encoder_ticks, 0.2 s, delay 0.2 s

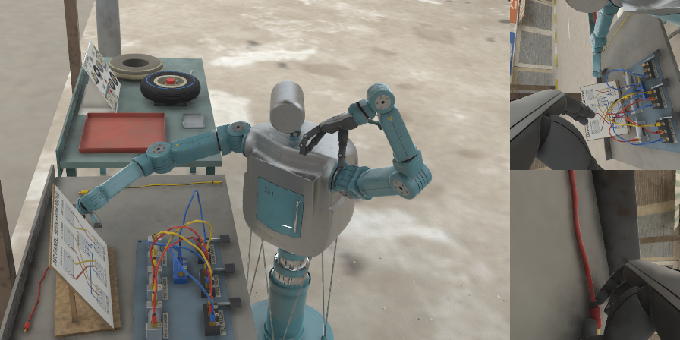R joints 81 45 -88 39 37 -66 42, 572 -638 841, -39 -45 -80, 75 -66 0, 13, tips 17 27 106, 17 67 108, 7 44 74. L joints 149 54 -70 83 125 -102 -49, 388 277 1392, 58 5 -81, 0 100 6, 96, tips 15 12 123, 21 -106 124, 4 -106 125. Torso joints 264. Base. Camera 1687 955 2153, -72 -50 -49, -60 80 7
2970,2557,1043,2486,2475,1295,2526,13,17,27,106,17,67,108,7,44,74,3743,2665,1253,2992,3472,890,1492,96,15,12,123,21,-106,124,4,-106,125,264,0,0,2048

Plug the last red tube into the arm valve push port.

2962,2552,1045,2468,2476,1310,2522,12,18,29,107,17,65,108,7,44,74,3743,2663,1252,2991,3471,890,1492,96,15,12,123,21,-106,124,4,-106,125,263,0,0,2048
